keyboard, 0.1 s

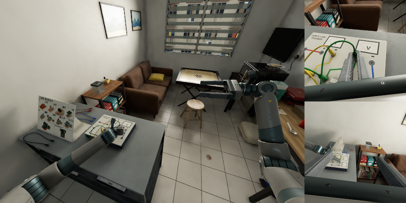R 279 295 535, -92 16 36, 37 -2 93, 128. L -265 683 596, -3 59 81, 100 0 4, 11. Base. Camera 767, 0 59 81, 100 0 0

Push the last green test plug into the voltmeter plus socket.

L> w1 x11
